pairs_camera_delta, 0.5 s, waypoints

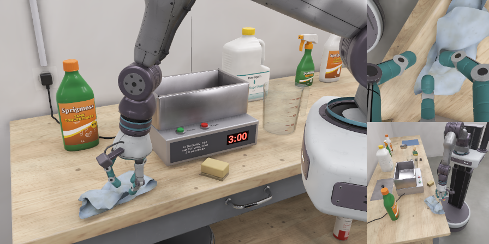R -114 126 706, -17 89 43, -52 -45 72, 28, tips 0 -21 123, 18 10 123, -17 10 123. Camera 461, -1 -92 -40

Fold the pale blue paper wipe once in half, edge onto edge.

position x=-5 y=-27 z=-3 rotation rx=-1.7 ry=+3.1 rz=-7.3 grip=+16 thumb thumb_x=+0 thumb_y=-7 thumb_z=+0 index index_x=+8 index_y=+4 index_z=+0 middle middle_x=-8 middle_y=+4 middle_z=+1
